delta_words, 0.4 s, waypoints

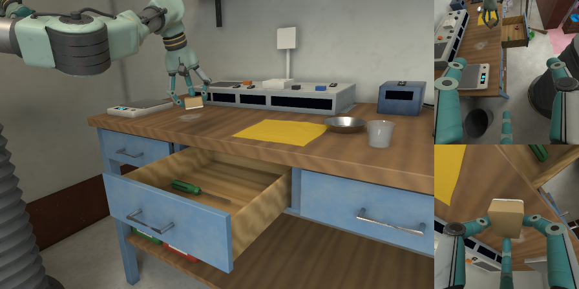R -80 139 869, 17 94 29, -91 4 41, 50, tips 0 -35 146, 31 18 146, -24 14 144. L -588 -61 1067, 66 65 -38, -29 -25 -92, 142, tips 0 82 147, 71 -41 147, -71 -41 147. Camera 380, -2 32 95, 100 6 0

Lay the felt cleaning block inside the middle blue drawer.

R up 2 near 34 tipaway 1 ccw 3 tipleft 1 close 15t500509497i492489497m502499500 L right 0 tipaway 0
